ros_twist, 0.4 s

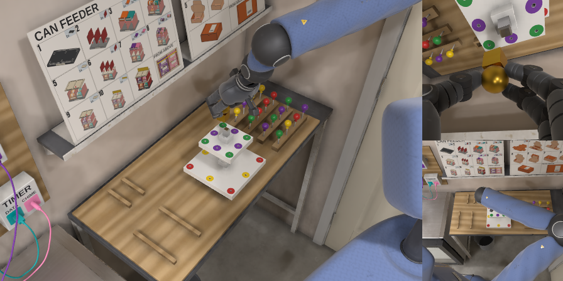R 722 0 291, 52 5 -85, -9 100 0, 26, tips 0 -24 176, 15 24 178, -15 23 177. Base. Camera -127 400 1091, 65 -27 -71, -38 -93 1

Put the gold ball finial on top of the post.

twist: {linear: {x: -0.088, y: 0.019, z: 0.009}, angular: {x: 0.00, y: 0.00, z: -0.18}}
gripper: {position: 0.011}
thumb: {thumb_x: 0.000, thumb_y: 0.000, thumb_z: 0.000}
index: {index_x: 0.000, index_y: 0.000, index_z: 0.000}
middle: {middle_x: 0.000, middle_y: 0.000, middle_z: 0.000}
cmd_vel: {linear: {x: 0.000, y: 0.000}, angular: {z: 0.000}}
